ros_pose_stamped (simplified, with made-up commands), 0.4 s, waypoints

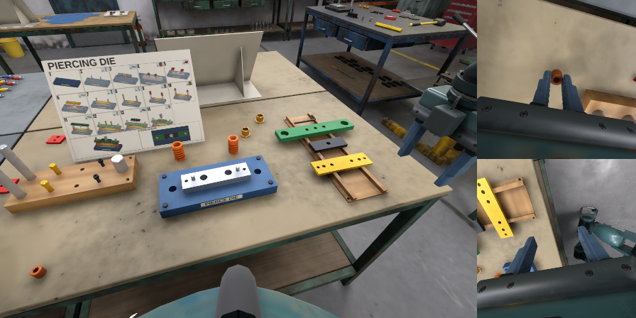R 388 -331 213, -1 0 -100, -96 -27 1, 68. L 349 587 37, 1 0 -100, 96 26 1, 19. Base. Head 0 43. Camera 112 0 482, 73 0 -68, 0 -100 0
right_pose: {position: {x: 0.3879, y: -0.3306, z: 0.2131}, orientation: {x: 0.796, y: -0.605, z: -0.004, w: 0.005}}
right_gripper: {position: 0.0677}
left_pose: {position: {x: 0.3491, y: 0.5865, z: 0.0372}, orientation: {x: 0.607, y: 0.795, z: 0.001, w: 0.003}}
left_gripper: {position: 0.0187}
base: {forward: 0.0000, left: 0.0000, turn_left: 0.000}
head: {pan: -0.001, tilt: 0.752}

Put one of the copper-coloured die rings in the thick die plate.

right_pose: {position: {x: 0.3877, y: -0.3309, z: 0.2131}, orientation: {x: 0.796, y: -0.605, z: -0.003, w: 0.004}}
left_pose: {position: {x: 0.3624, y: 0.5464, z: 0.0917}, orientation: {x: 0.607, y: 0.795, z: 0.001, w: 0.003}}
left_gripper: {position: 0.0003}
base: {forward: 0.0000, left: -0.0001, turn_left: 0.000}
